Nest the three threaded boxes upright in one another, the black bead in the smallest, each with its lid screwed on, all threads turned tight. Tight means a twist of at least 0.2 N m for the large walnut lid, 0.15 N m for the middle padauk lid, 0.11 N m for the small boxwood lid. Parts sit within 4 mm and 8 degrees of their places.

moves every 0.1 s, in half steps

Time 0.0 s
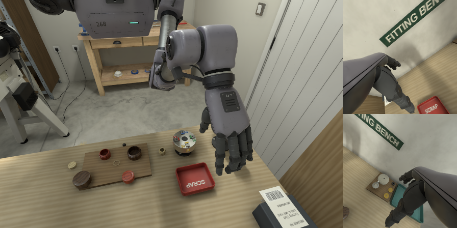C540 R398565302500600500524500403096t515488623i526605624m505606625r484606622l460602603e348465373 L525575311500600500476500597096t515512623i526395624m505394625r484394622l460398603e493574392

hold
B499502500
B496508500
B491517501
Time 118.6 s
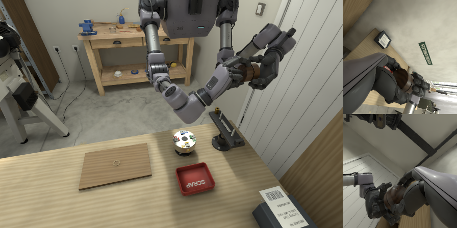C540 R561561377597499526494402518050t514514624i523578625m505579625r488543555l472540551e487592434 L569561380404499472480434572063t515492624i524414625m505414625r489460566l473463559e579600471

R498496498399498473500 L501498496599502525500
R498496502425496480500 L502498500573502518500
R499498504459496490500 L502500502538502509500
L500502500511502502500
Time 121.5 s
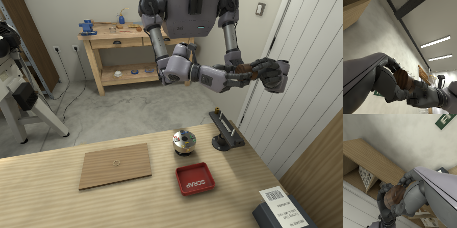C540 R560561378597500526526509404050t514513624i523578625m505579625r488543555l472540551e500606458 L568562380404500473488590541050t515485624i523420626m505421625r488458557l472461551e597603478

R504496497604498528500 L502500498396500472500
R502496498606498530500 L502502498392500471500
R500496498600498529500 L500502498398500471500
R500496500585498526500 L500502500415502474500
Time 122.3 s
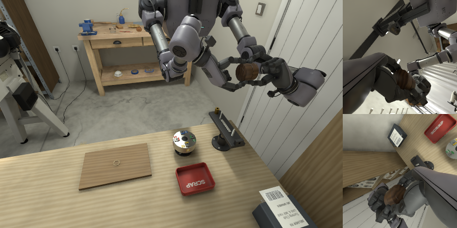C540 R561561378596502527511589456050t515514624i523579625m505579625r488543555l472540551e504591439 L569561380404498472514584447050t516485624i523420626m505421625r488457556l472460550e604576455

Lt501477496i499514498m500512497
Lt501493500i500504500m500504500
Lt501500500i500499500m500501500
L500504500t501501500m500499500
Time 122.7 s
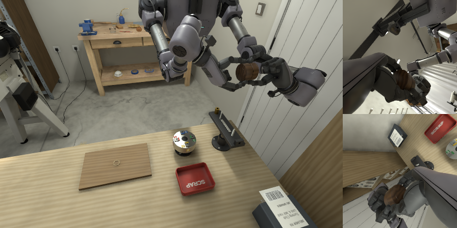C540 R561561377596502527511589456050t515514624i523579625m505579625r488543555l472540551e504591439 L569561380404498472514584447052t515486625i524418626m505419626r488457556l472460550e604576455

hold
Lt501501500i500500499
Lt501503500i500498500m500498500
Lt500508500i501494500m500494500r500501503l500501503
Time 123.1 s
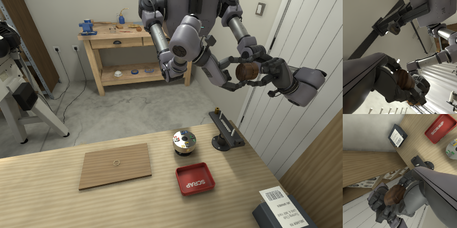C540 R561561377596502527511589456050t515514624i523579625m505579625r488543555l472540551e504591439 L569561380404499472514584447058t516488625i524415625m505416626r488457556l472460550e604576455

Lt499506500i501494500m500494499r500501505l501502505
Lt499503500i500497500r500501505l501503506
R500500500493500497500 L500500500509500502500i500501500m500500499r500501506l500501505
R500502500461500489500 L500500500541500510500i500503500m500502500r500501505l500500504
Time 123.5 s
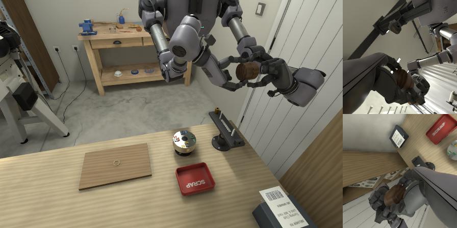C540 R561560377596501527512588454050t515514624i523579625m505579625r488543555l472540551e504591440 L569562379404499472514585449067t516493625i524411625m505411625r489459562l473463557e604577455

R500502502429500480500 L498500500573500518500i500503500r500501504
R501504504403500473500 L499502504597500527500m500502501
R500502502392500469500t502532493 L501498504608500531500
R498502500394502470500 L501498504606500532500
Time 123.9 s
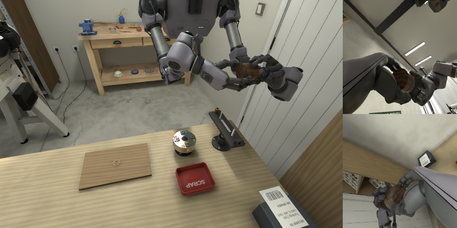C540 R561561378596501528525539412050t515514624i523579625m505579625r488543555l472540551e503602452 L568562380404501473498599512064t515493625i524414625m505414626r489460566l473462559e601596471

R498500500405502472500 L498498502595498528500
R500500498409502473500 L498498500591498525500
R500502498411502473500 L500496500589498525500
R498504498415502474500 L502494500585496526500
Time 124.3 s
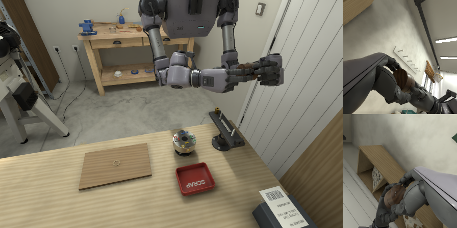C540 R561561378596501527525462411050t513513624i523578625m505579625r488543555l472540551e495608458 L568562380403501474480561576064t515493625i524414625m505414626r489460566l473462559e591607483

R500502498418500476500t505533492 L502494500584496524500
R500502498415500474500 L502496498586498523500
R499500496413500475500 L502498498588498523500
R497498496409500473500 L500496498591500525500
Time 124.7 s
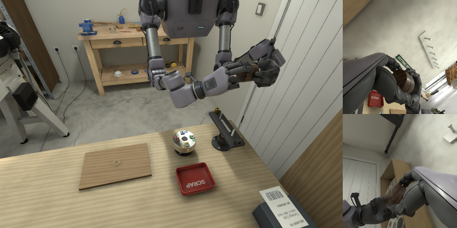C540 R561562378596500527513413453050t514513624i523578625m505579625r488543555l472540551e486605449 L569561380404500473473498596064t515493625i524414625m505414626r489460566l473462559e580607481

R497496496405500472500 L500496498595500526500
R497496496400500471500 L501498496601500527500
R500498498390500469500 L501498496610500529500
R500496498394498470500 L501498496603500526500
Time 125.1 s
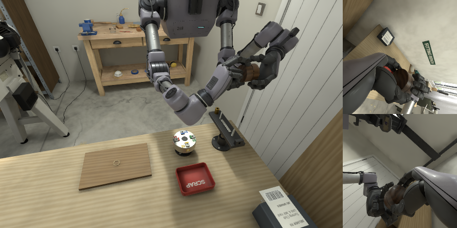C540 R561561377597498526492404525050t515513624i523578625m505579625r488543555l472540551e487589431 L569561379404499472481428567064t515493625i524414625m505414626r489460566l473462559e580598469

R500496500405498476500 L502498498592502522500
R498498502438498486500 L502500500560502514500
L500500502524502505500
L498502502
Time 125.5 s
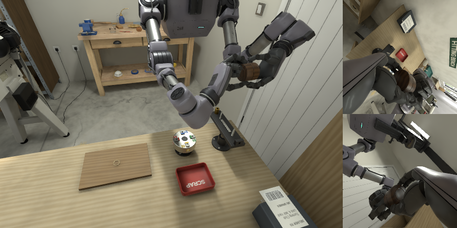C540 R561561377596499527483420557050t515513624i523578625m505579625r488543555l472540551e491573421 L569561379404500472489408537064t515493625i524414625m505414626r489460566l473462559e586590461

R500500502500498500500
hold
hold
Li500501500m500501500
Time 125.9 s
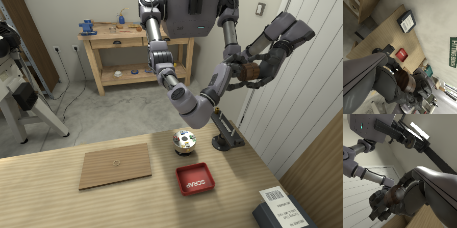C540 R561561377596499528482420557050t515513624i523578625m505579625r488543555l472540551e491572421 L569561379404500473489408538064t515493625i524414625m505414626r489460566l473462559e586590461

L502502498t500496500i500504500m500505500
R498498498 Lt500493500i499508500m500508500
Lt500490500i499510500m500510500
Lt500501500i499511500m500511500
